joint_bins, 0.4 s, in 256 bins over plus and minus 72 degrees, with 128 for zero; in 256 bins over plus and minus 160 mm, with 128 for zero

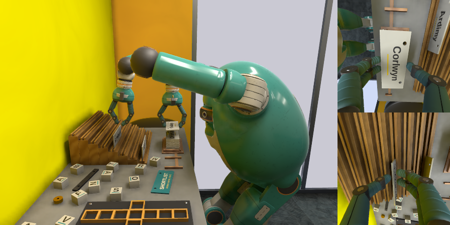R joints 129 48 -86 99 98 -83 -99, 517 -32 134, 16 -1 -99, -99 5 -16, 11, tips 0 -15 145, 12 14 147, -12 14 146. L joints 132 29 -80 118 -75 80 112, 294 -68 106, 0 2 -100, 100 -6 0, 54, tips 0 36 146, 12 -35 146, -12 -35 146. Torso joints 384. Base. Camera 367 946 414, -5 -97 -24, -100 6 -1

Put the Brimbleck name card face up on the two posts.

126 127 127 128 126 130 128 23 128 128 128 128 128 128 128 128 128 127 128 127 128 127 127 129 105 128 128 128 128 128 129 128 128 129 128 128 128 128
